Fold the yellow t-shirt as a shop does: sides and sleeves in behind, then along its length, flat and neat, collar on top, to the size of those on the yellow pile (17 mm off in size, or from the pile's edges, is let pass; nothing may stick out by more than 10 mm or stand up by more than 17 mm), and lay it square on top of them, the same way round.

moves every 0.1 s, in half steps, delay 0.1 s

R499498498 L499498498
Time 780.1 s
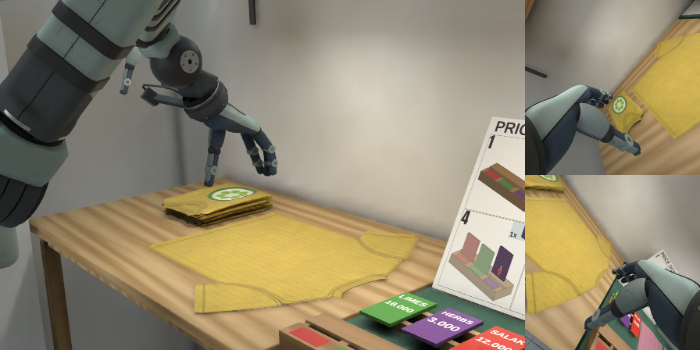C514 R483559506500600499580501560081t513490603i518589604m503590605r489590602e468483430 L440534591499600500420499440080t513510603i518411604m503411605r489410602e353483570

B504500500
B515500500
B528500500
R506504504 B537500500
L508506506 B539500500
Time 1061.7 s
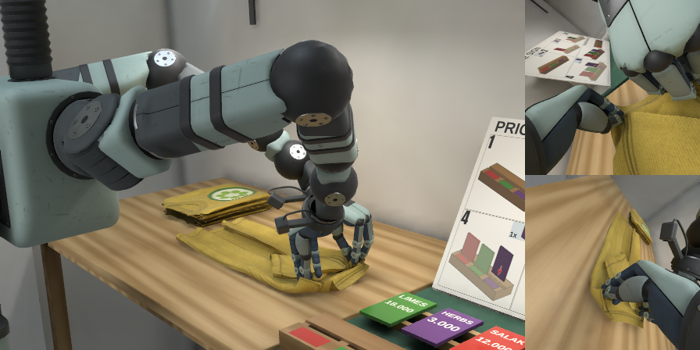C514 R507606520500600500468500595000t513537605i519544606m504542605r489538602e506519440 L530606536512599492418514556000t513467604i518459605m503460606r489461602e450526582

R504490488e495510485 L503490490495502491500
R504490488500498500500e496508487 L505492490496502493500
R504492488500498500500 L507494489496502493500
R505494490500498500500 L505496490496502495500
R504496488500498500500 L505494490496502495500
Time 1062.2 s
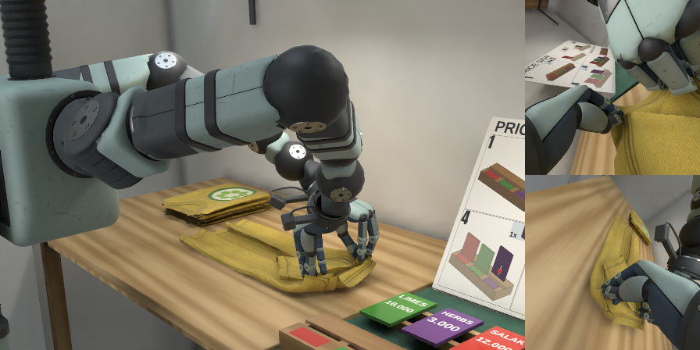C514 R509604517500600500467500594000t513537605i519544606m504542605r489538602e504520437 L532604533518597487420522556000t513467604i518459605m503460606r489461602e450528583

R504496488 L505494490496502495500
R505496490 L504496492
L501498496499500498500
hold
hold
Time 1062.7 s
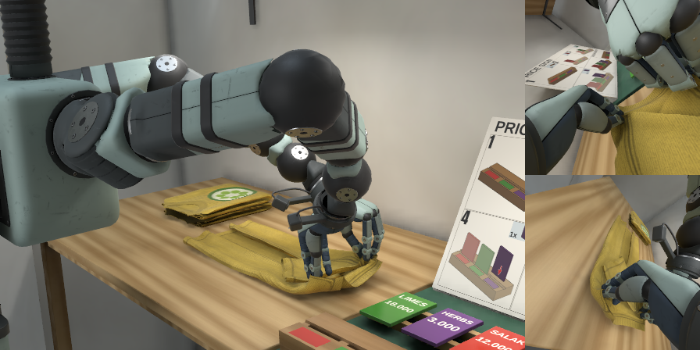C514 R511603514500600500466500594000t513537605i519544606m504542605r489538602e503521434 L534603531521597485422526557000t513467604i518459605m503460606r489461602e450529582

hold
hold
hold
L494500502
R498496501
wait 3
R493494504500498500500 L494492506
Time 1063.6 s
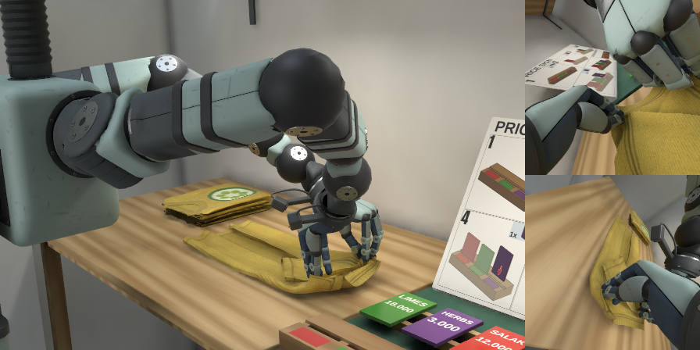C514 R511603514500600500466500594000t513537605i519544606m504542605r489538602e503521435 L534603531521597485422526557000t513467604i518459605m503460606r489461602e450529583

R489490510 L489488510499502498500
R486486513497498499500 L488486515
R486484515497496499500 L488486515500504500500
R486484515 L486484515500504500500
R486484515500498500500 L486484515499504498500
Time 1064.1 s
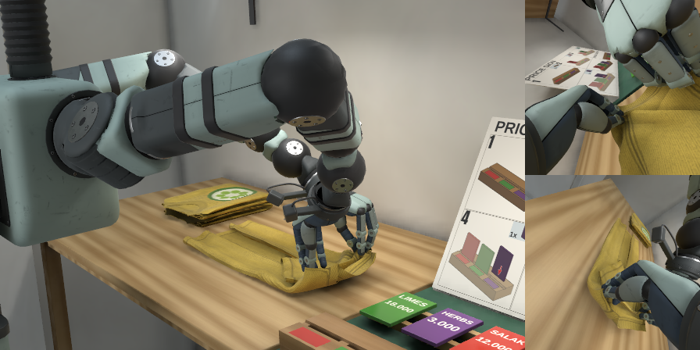C514 R509601517500600499464501593000t513537605i519544606m504542605r489538602e504518437 L532601534521596484423526558000t513467604i518459605m503460606r489461602e449526586

R487482517499496498500 L487482517
R485482518497496499500 L483480518498504501500
R483480518497496499500 L483480518498504501500
R482478521 L484478520499504498500
R482478521497496499500 L482478521499504498500
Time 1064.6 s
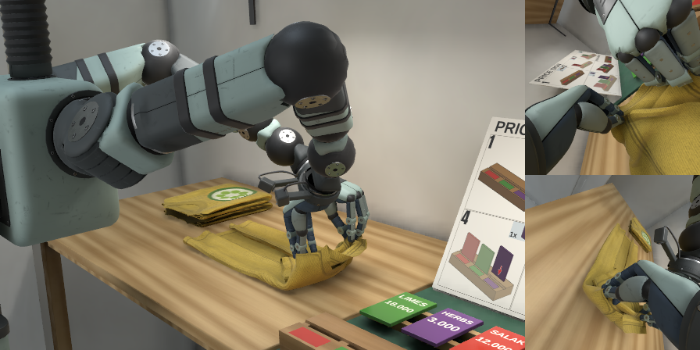C514 R506596522501600498461503592000t513537605i519544606m504542605r489538602e504513441 L528596538521596483425527560000t513467604i518459605m503460606r489461602e446522591

R482476521497496499500 L482476523500504500500
R480474523497496499500 L480474523500504500500
R480472523497496499500 L480474523499504498500e481488525
R479472524497494499500 L481472525499504498500e481490525
R479470526497494499500 L479470526498506501500
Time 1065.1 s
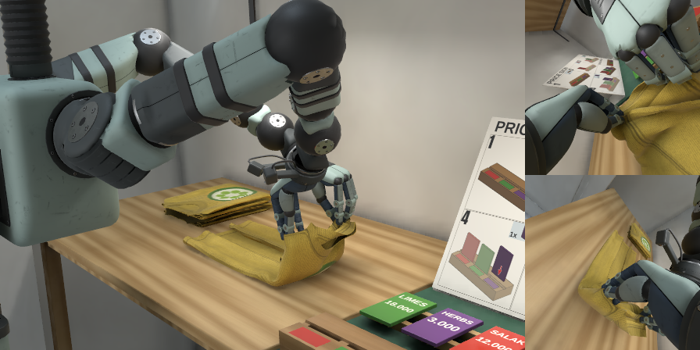C514 R501590528502600495458505590000t513537605i519544606m504542605r489538602e505507447 L524590544521596482428528563000t513467604i518459605m503460606r489461602e441517597

R480468528497496499500 L479468526
R478468529497496499500 L479468526500504500500
R478470529497496497500 L478468529499506498500
R478470529497494497500 L479470530499506498500
R476472529497494499500 L477472531500504500500
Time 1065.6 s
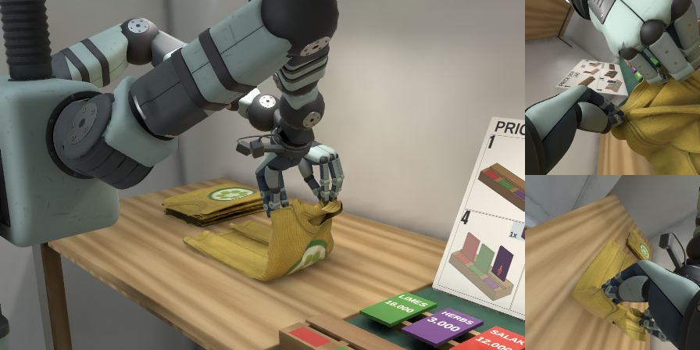C514 R496582535504600493454509588000t513537605i519544606m504542605r489538602e504500455 L519582552521596480431529566000t513467604i518459605m503460606r489461602e434511603

R475472532496496499500 L477472531500504500500
R475472532495496497500 L475472532500506500500
R474472534497494497500 L474472534498506501500
R472472537497494499500 L474472536497506499500
R472474535497494499500 L474474536499506498500
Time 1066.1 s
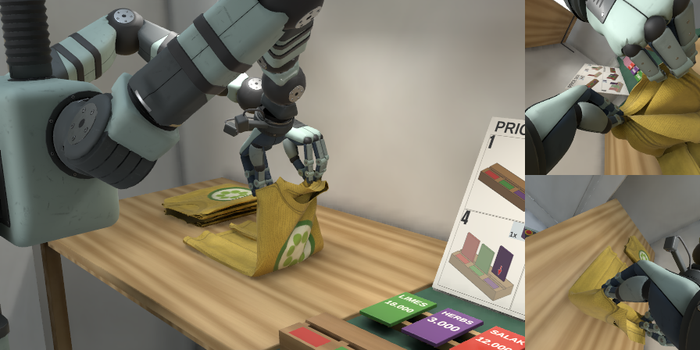C514 R490574543507599489450513585000t513537605i519544606m504542605r489538602e501493465 L513575560520596478434529569000t513467604i518459605m503460606r489461602e427507608

R474476534497496497500 L474476536
R474478534497496497500 L475478534500504500500
R474484534497494497500e496492544 L475484534500506500500
R474492534497494499500e496496546 L477490533499506498500
R477500533497494497500e493494547 L477498531497506499500
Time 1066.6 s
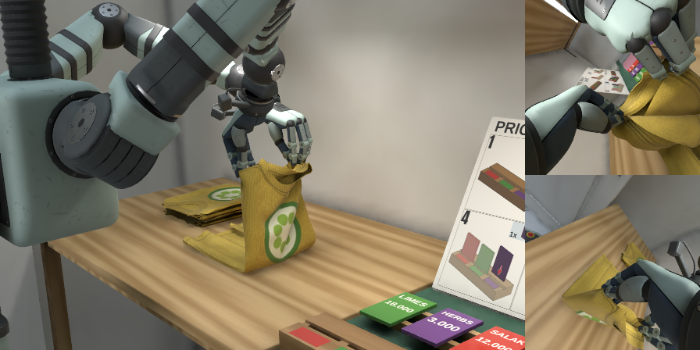C514 R484568553509599486446517582000t513537605i519544606m504542605r489538602e498488476 L507569570520595477438530572000t513467604i518459605m503460606r489461602e419504613

R477506531495494497500 L477506531497506499500
R476514529495496497500 L479516530497504499500
R478520529496496495500 L480522528497504499500
R479526526496496495500 L480526528497506499500
R479530526495496497500 L480530528497506497500
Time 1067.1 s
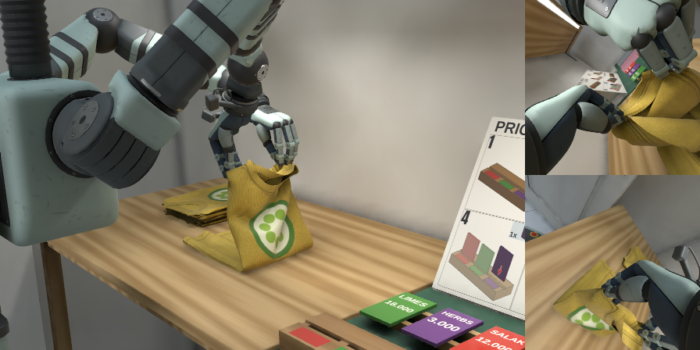C514 R478571562513598483442522579000t513537605i519544606m504542605r489538602e496487489 L501572578520594474441533574000t513466604i518459605m503460606r489461602e414506618

R479534526495494497500 L481534525497504497500
R481534525496494495500 L481534525497504497500
R480534523496496495500 L481534525497504497500e492536520
R482532523496496495500 L482532523497504497500
R482530523494496496500 L484528522497504499500
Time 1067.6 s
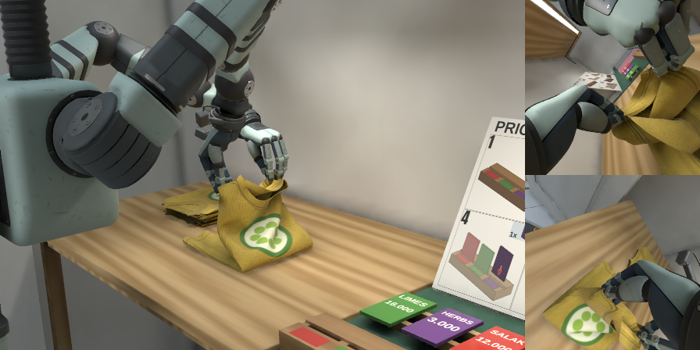C514 R473580569517596479440527575000t513538605i519544606m504542605r489538602e493490503 L496581586522593470446537575000t513466604i518459605m503460606r489461602e411513623

R484526520497496497500 L484526520497504499500
R485524518497496497500 L486524520497504499500
R485522518497496497500 L487522519497504499500
R485520518497496497500 L487520517497506497500
R487518517496496495500 L487518517
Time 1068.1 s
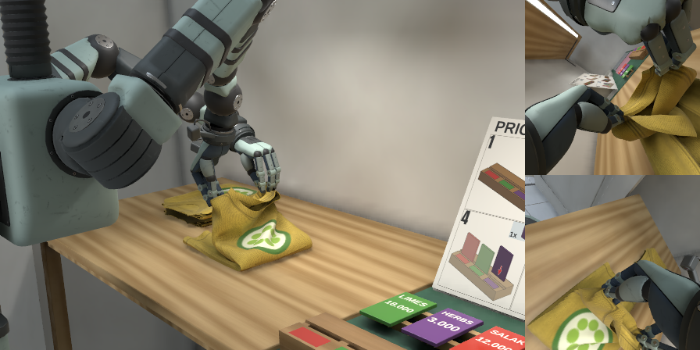C514 R469588575521595475438533571000t513538605i519544606m504542605r489538602e489494514 L493588592522592466449540576000t513466604i518459605m503460606r489461602e410520626

R486518515496496495500 L487518517497504499500
R486518515497496497500 L486518515497504499500
R488516515497496497500 L488518515497504499500
R487516513497496497500 L490516514
R489516512 L489514512499502498500
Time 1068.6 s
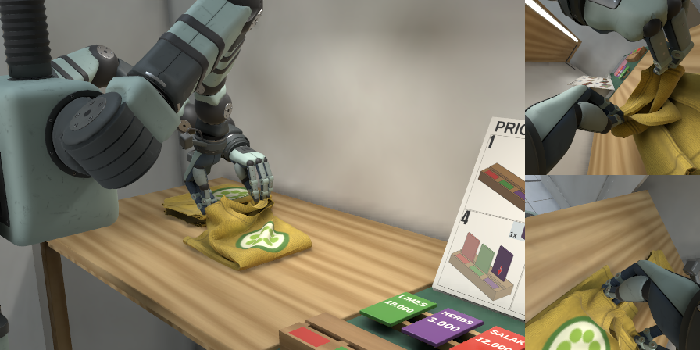C514 R465593580526593473437537568000t513538605i519544606m504542605r489538602e484497523 L489593597522590463453543577000t513466604i518459605m503460606r489461602e409525628

R489514512499498496500 L489514512497504499500
R489512512497496497500 L491512511
R491512511497496497500 L492512509497502499500
R492512509 L492512509499502498500
R492512507497498499500 L492512509499504498500
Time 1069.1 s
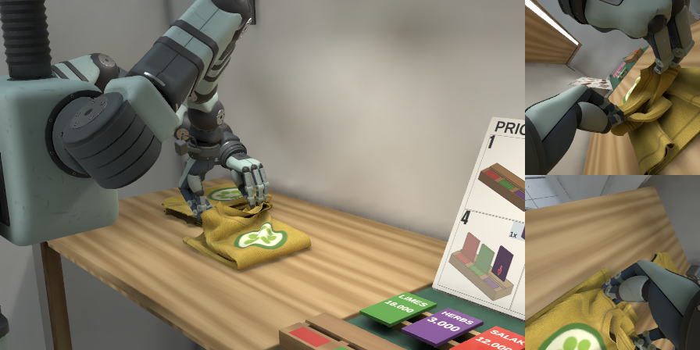C514 R463597585529591471436541565000t513538605i519544606m504542605r489538602e480500529 L487597601522589461456545577000t513466604i518459605m503460606r489461602e408529629

R492510507497498499500 L494510508
R492510507499498496500 L494508506498502501500
R494508506499498496500 L494508506498502501500
R495506504499498498500 L493506504
R496504501500498500500
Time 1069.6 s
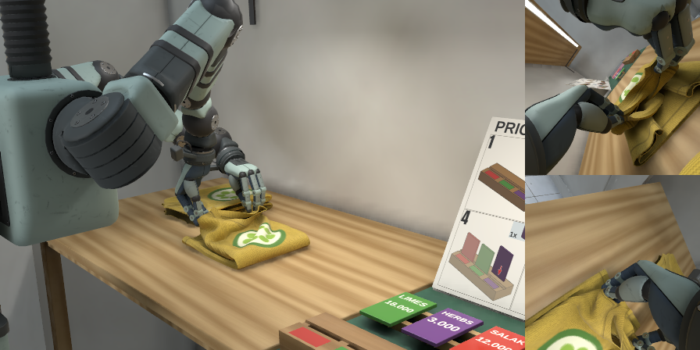C514 R461600587532590470436544563000t513538605i519544606m504542605r489538602e476503533 L485601604522588459458547578000t513466604i518459605m503460606r489461602e408533629

hold
hold
hold
hold
L499500498499500498500
R503498495 L501498496
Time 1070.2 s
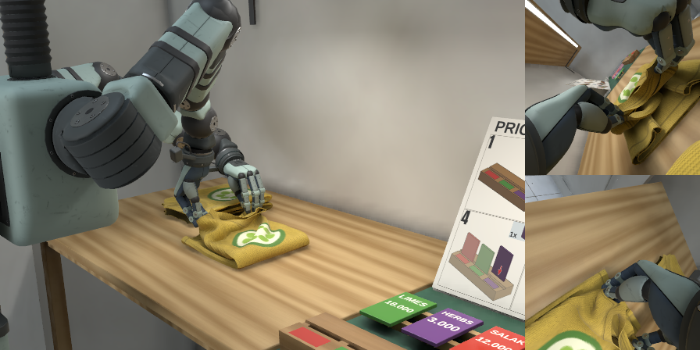C514 R461601588532590470435544562000t513538605i519544606m504542605r489538602e476504533 L485601604522588459458547578000t513466604i518459605m503460606r489461602e408533629

hold
hold
L501498496
hold
hold
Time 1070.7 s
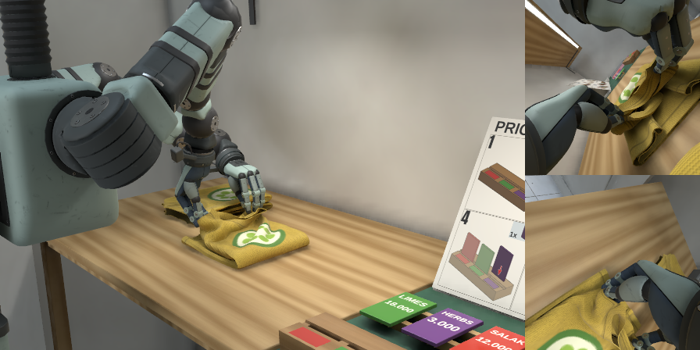C514 R461601587532590470435544562000t513538605i519544606m504542605r489538602e476504533 L485601604523588458458547578000t513466604i518459605m503460606r489461602e408534629

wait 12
Re511512501
Re525526500
Re532536500
Re532542502
Re530546502
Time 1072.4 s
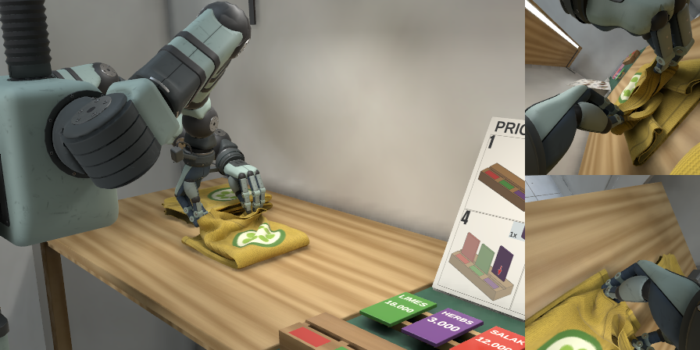C514 R461601587532590470435544562000t513538605i519544606m504542605r489538602e480508533 L485601604523588458458547578000t513466604i518459605m503460606r489461602e408534629

Re527548504
Re522550503
Re516548505
R499500498497500499500 L497500499
R496502499 L496502501498500501500
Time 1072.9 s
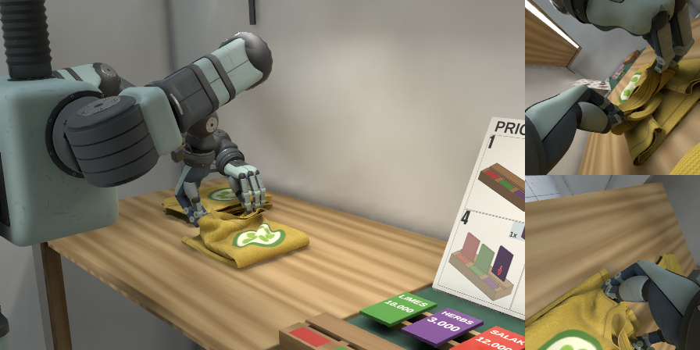C514 R461601587532590470435544562000t513538605i519544606m504542605r489538602e488520533 L485601604523588458458547578000t513466604i518459605m503460606r489461602e408534629

R494504500499498496500 L494504502497500499500
R494504502499498496500 L494502502
R492504503 L492504503497502499500
R492504503497498499500 L493504504496500499500
R492504503497498497500 L494504506495500497500
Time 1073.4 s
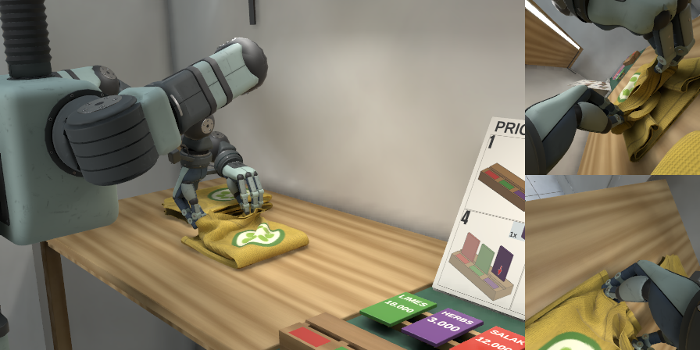C514 R460602588534589468436546561000t513538605i519544606m504542605r489538602e485521535 L484602605523587457459549577000t513466604i518459605m503460606r489461602e407536630

R492504503497498497500 L493504504
R492504503499498496500 L493506504497500499500
R492504503499498496500 L493504504497500497500
R492504503 L492504503
R492504503497498499500 L494504502497500499500
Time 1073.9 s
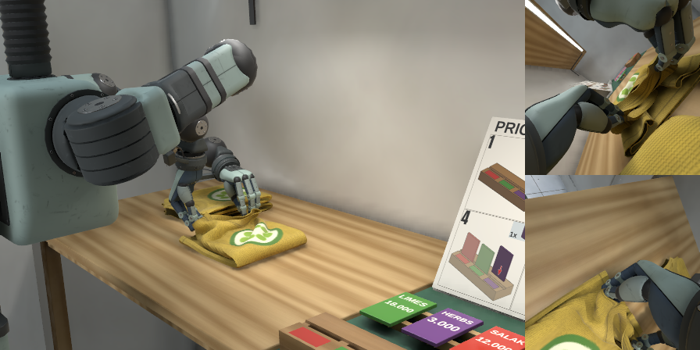C514 R458603590537587467436550558000t513538605i519544606m504542605r489538602e481522538 L483604607525585453460553575000t513466604i518459605m503460606r489461602e406540630

R494504502497498497500 L496502501
R496502501 L496502501497500499500
hold
R499500496
hold
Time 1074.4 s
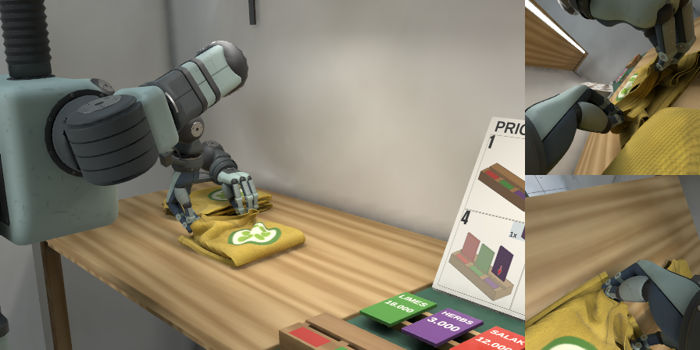C514 R457604591539586466436552557000t513538605i519544606m504542605r489538602e478522540 L482605608526584451461555574000t513466604i518459605m503460606r489461602e405542631

hold
hold
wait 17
R499500498501500502500t505535480i497478489m500490495r500502500 L497500499503500501500t505469481i497519489m501510493r500498501
R497500499503502503500t502515492i498496497m499502498r499509501 L496500501503498501500t502486493i499503498m500498498r499489502
R496500499503502503500t500488500i499511500m499512500r499519501 L496500501505498503500t500508500i500486501m500484500r499482501
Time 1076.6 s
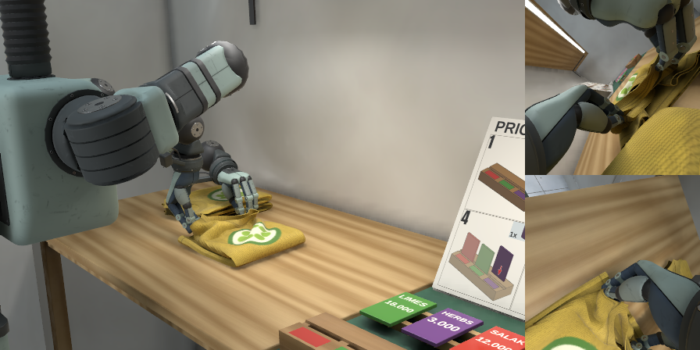C514 R457605591538586466436551557000t513538605i519544606m504542605r489538602e478522540 L482605608525584452460554574000t513466604i518459605m503460606r489461602e405542631

R496502501504500505500t500482499i499517499m500516500r499520500 L496500501508498504500t500517501i500481501m500481500r500481501
R496502501506500506500t500475499i499517498m501516500r501513500 L496500501508500504500t500521501i499480499m500482499r501488499
R496500501506502506500t500482500i500511499m500512500r501508499 L497500503508500504500t500515501i499488499m500490499r501492499
R496500501507502508500t500492500i500504500m500506500r501505499 L496500501510500505500t500506500i500496499
R496500501509502508500t500499501i500500501m500502501 L496498501510498505500t500501500
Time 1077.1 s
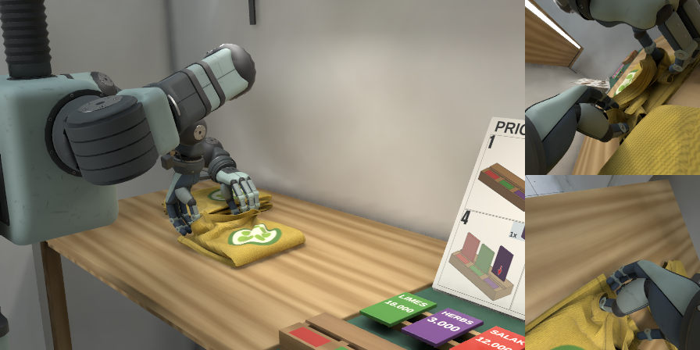C514 R456605592533589469434546560031t513518604i517562605m504560604r489559603e481524538 L481606610523587457458549577032t512483604i517438605m503439605r489441603e405538631

R496500499510502509500e525518487 L496498501513498506500t500499500
R496498499510502511500i500499500 L496498501515498508500m500501500r500499500
R498496501515502514500 L496496501518500511500
R498496501517502518500 L498496501521500512500
R499494498519502519500 L499494498523498513500
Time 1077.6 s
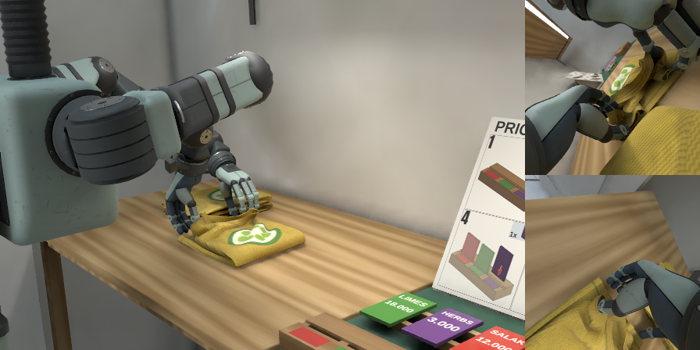C514 R454606593524595478432532565033t513517605i517562605m504562605r489562602e489527534 L479606612517594469454535582032t513483604i518438605m503438605r490438602e407529629

R501494496520502521500 L499492498526498514500
R501492496522504520500 L501490496527498516500
R501492496522504522500 L503492495527498516500
R503494495522502522500 L502492493529498516500
R504494494522502520500 L502492493529500516500
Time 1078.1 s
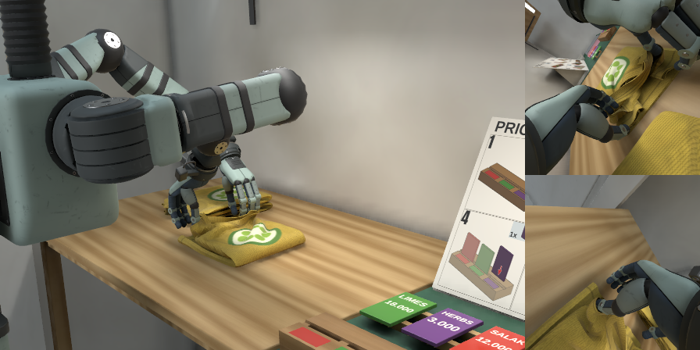C514 R454604594504600496430506571032t513517605i517562605m504562605r489562602e501534523 L479605612504600493450508586032t513483604i518438605m503439605r490438602e414515623

R502494493519504519500e530542456 L503492495526500514500e527470468
R502496493519502519500 L501492496523498513500
R503498495516502516500 L501494496521498512500
R501496497515502512500 L501496496519498513500
R499496498512502511500 L499496498516498509500
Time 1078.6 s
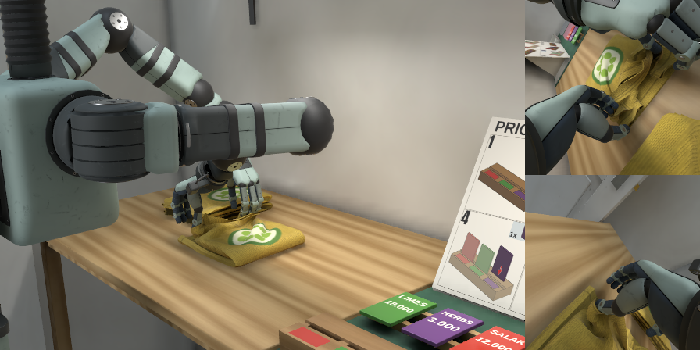C514 R454603593487598514433481571032t513517605i517562605m504562605r489562602e509543511 L479603612491598516450481584032t513483604i518438605m503439605r490438602e420505613

R497498499512502511500 L498496501515498508500
R494500500510502511500 L499496503513500508500
R492500503510500509500 L497498503513500508500
R491500505509500508500 L496500506511498507500
R491500505509502508500 L494500506511498507500
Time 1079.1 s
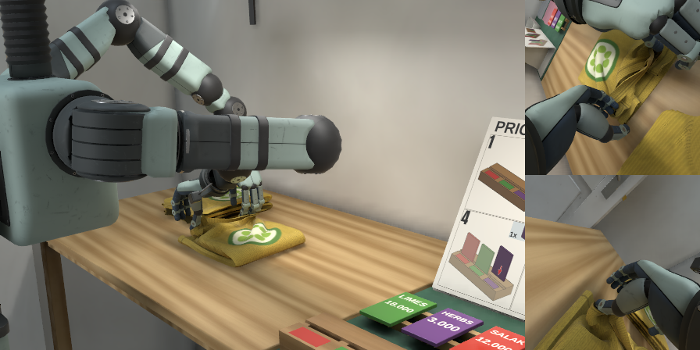C514 R453603594477594524436467569032t513517605i517562605m504562605r489562602e511549506 L479603614482594529451465580032t513483604i518438605m503439605r490438602e425502607

R489502506506502506500 L492500509510498505500
R487500506506500504500 L492500509508500504500
R488500508 L492500509506500504500
R488502508 L494500508505500503500
R488500508 L494498508503500501500
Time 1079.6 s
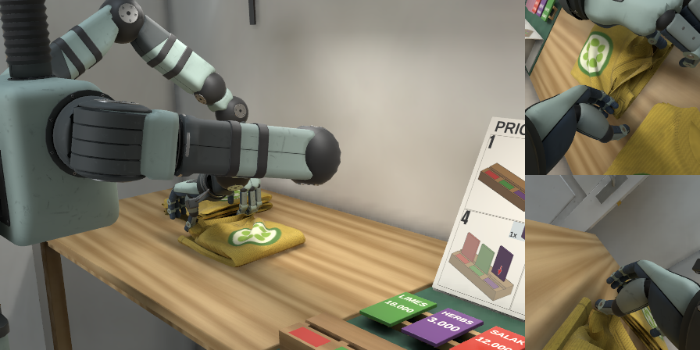C514 R450603597473592530438460568032t513517605i517562605m504562605r489562602e510553506 L477603617477590536452457576032t513483604i518438605m503439605r490438602e428501603

R488500508 L492498509503500501500
R489500510 L491500511503500501500
R488500508e491512511 L492500509503500501500
R488500508e492512509 L492500509503500501500
R490500508e493506511 L494498508
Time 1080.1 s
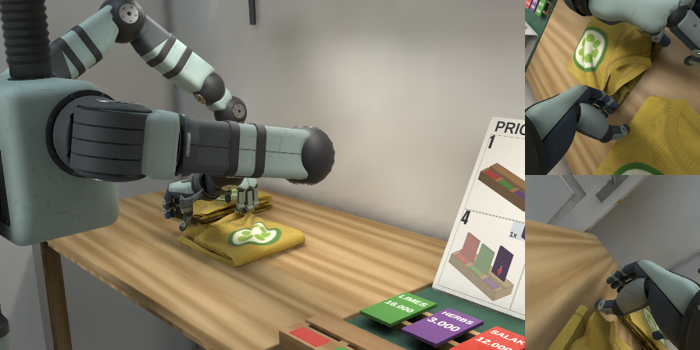C514 R447604599473592530438460568032t513517605i517562605m504562605r489562602e508554509 L476603620476589539453454575032t513483604i518438605m503439605r490438602e428501603

R491500503e496500508 L496498506
R492498501 L496498501
R495496497 L497498499
R497494497500502500500 L497494499
R497492497499502498500 L497490499500498500500
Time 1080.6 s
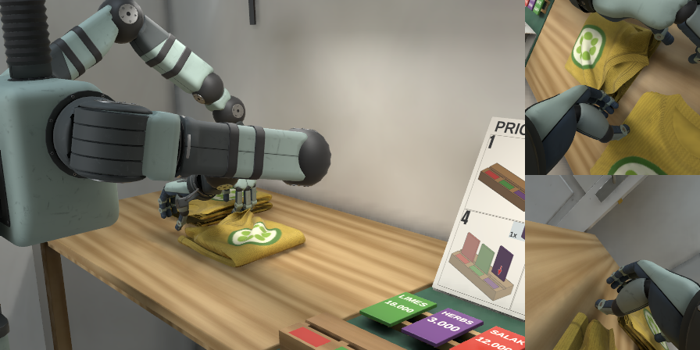C514 R445604601473592530438460568032t513517605i517562605m504562605r489562602e507555511 L475603621475589539453454575032t513483604i518438605m503439605r490438602e427501604

R497488497497504497500 L497488499497498499500
R495484497497504497500 L499486498497498499500
R495482497497504497500 L499482498497498499500
R494480496494506496500 L497478499497496497500
R494478496494506496500 L497478499497496497500
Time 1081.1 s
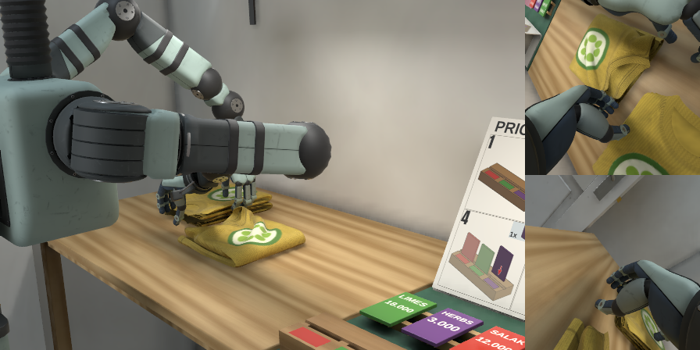C514 R444600600476593528440463571032t513517605i517562605m504562605r489562602e507552512 L475600621475589537451455575032t513483604i518438605m503439605r490438602e425499604

R493476498494506496500 L497478499495496497500
R495476497494506496500 L497478499495496497500
R497484497497504497500 L497484499
R497494499499502498500
R499500498 L499498496500500500500
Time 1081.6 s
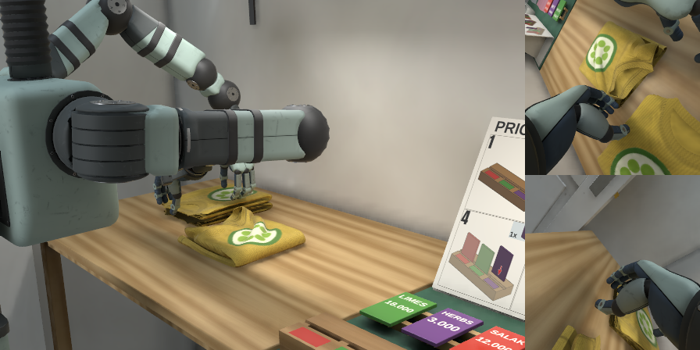C514 R443595600481595525442469576032t513517605i517562605m504562605r489562602e507546514 L474595621477591533448459575032t513483604i518438605m503439605r490438602e422496605

hold
hold
hold
R513498489500498500500 L503498484498498501500
R528498482 L511498471497498503500
R532498481501498502500 L513498464497498505500
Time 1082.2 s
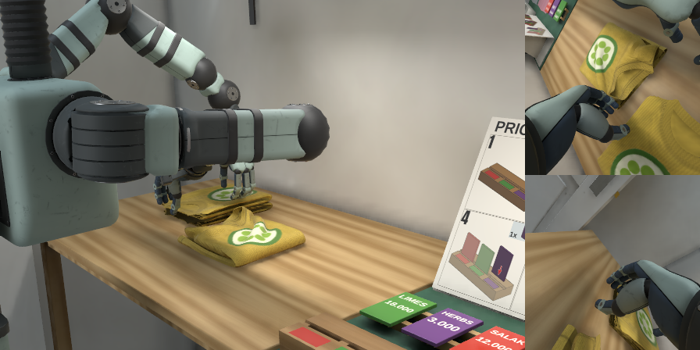C514 R445595599482595525442469576032t513517605i517562605m504562605r489562602e508545513 L475595620476592532447460575032t513483604i518438605m503439605r490438602e422496605

R532498481e513506475 L513496464499498504500
R528498482503498501500e512510473 L510496467499498504500
R525500485 L509498471497498503500
R523498486500498500500 L508500474497498503500
R523498486500498500500 L507498477499498503500
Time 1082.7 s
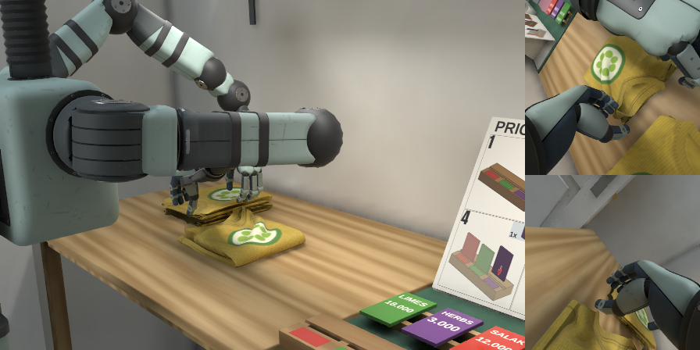C514 R453595595480595526441468574032t513517605i517562605m504562605r489562602e511546506 L478594612472591530448459575032t513483604i518438605m503439605r490438602e425497602

R519498487 L507498478501498502500
R517500488503498501500 L506498481501500502500
R514500491 L506498485499500503500
R512500492 L506498487
R510502492501500502500 L505502490
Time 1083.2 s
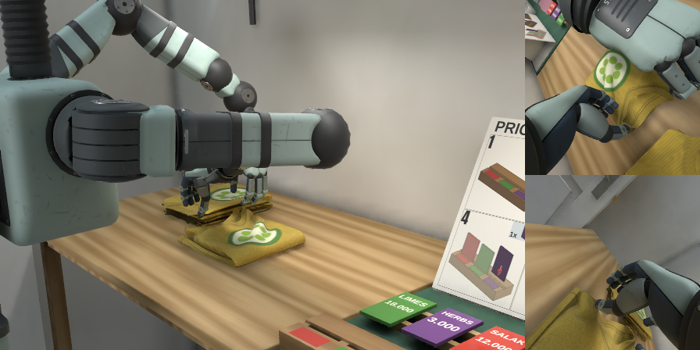C514 R458595592479594526440466573032t513517605i517562605m504562605r489562602e513546501 L480594606469590529448458574032t513483604i518438605m503439605r490438602e428497600

R508506493503500501500 L501508491502500499500
R506512494503500501500 L502514493
R506518494503500501500 L502518493501500502500
R505522496 L503522495
R505524496503500501500 L501522496
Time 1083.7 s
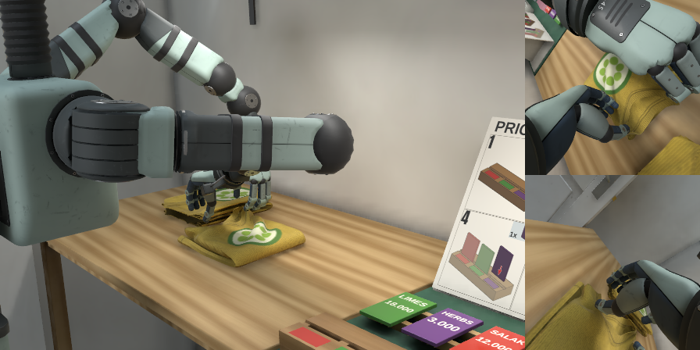C514 R461598591478593528441464572032t513517605i517562605m504562605r489562602e514548498 L482597604468590530448457574032t513483604i518438605m503439605r490438602e430499599

R503520495 L499520496502500499500
R501514496 L499514498
R497508499 L497508499
R496504501 L496504501501500502500
R492502503 L494502506
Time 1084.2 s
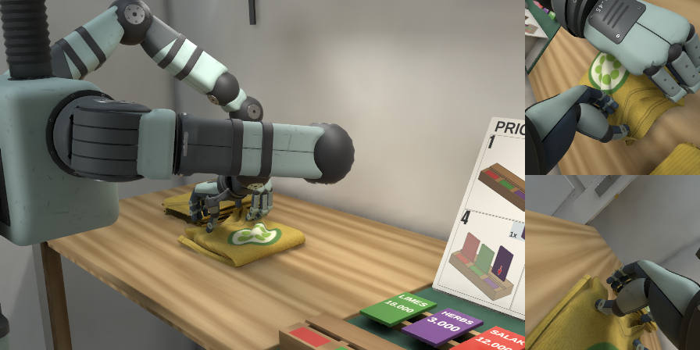C514 R462603590477593529441463572032t513517605i517562605m504562605r489562602e514551497 L482602604468590530448457574032t513483604i518438605m503439605r490438602e432502599

R491502503 L492500509502500499500
R489502504 L491500511
R487502504e496514506 L489500512
R485500505501500502500e494516508 L488500515
R485500505e496506508 L489500516501500502500
